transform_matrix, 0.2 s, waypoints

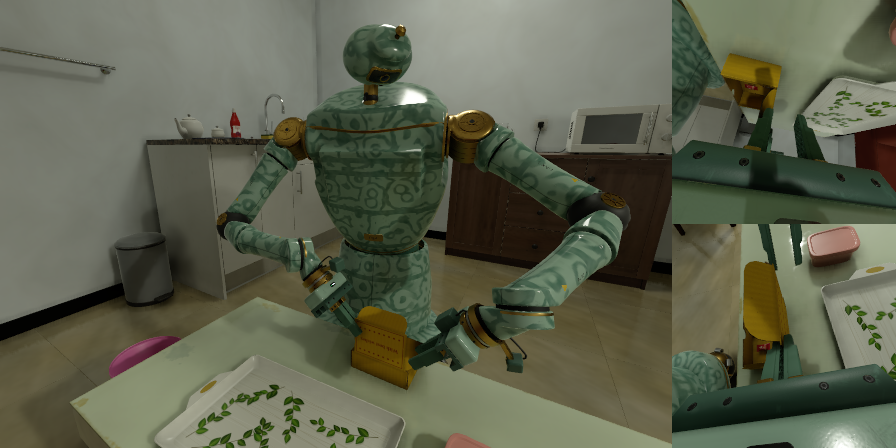R 483 38 104, 11 71 -70, 99 -16 0, 2. L 531 175 105, -14 -69 -71, 98 -21 0, 30. Base. Camera 1045 196 495, -91 -33 -26, -34 94 -1
right matrix: 0.111 0.987 0.112 0.483 0.690 -0.158 0.706 0.038 0.715 -0.001 -0.699 0.104; gripper: 0.002
left matrix: 0.147 0.979 -0.143 0.531 0.693 -0.205 -0.691 0.175 -0.705 0.002 -0.709 0.105; gripper: 0.030
base: 0.000 0.000 0.000

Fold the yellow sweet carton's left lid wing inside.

right matrix: 0.117 0.986 0.118 0.484 0.689 -0.166 0.706 0.038 0.716 -0.001 -0.699 0.104; gripper: 0.000
left matrix: 0.148 0.978 -0.144 0.515 0.695 -0.207 -0.688 0.169 -0.703 0.002 -0.711 0.104
